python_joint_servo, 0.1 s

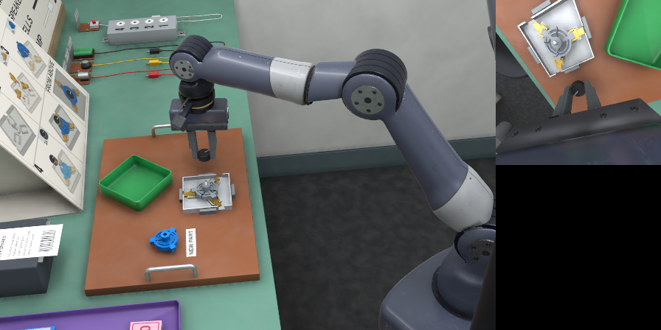R joints -32 45 41 0 94 72, 548 302 64, 0 -1 -100, 65 76 0, 26. Torso joints 282. Base. Camera -373 848 934, 62 -44 -65, -61 -79 -5
arm.servo_j([-0.554, 0.784, 0.719, -0.004, 1.640, 1.256])
arm.gripper.move(0.026)
torso.move(0.282)
base.move(0.000, 0.000, 0.000)

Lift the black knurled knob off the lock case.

arm.servo_j([-0.539, 0.803, 0.725, -0.005, 1.615, 1.534])
arm.gripper.move(0.016)
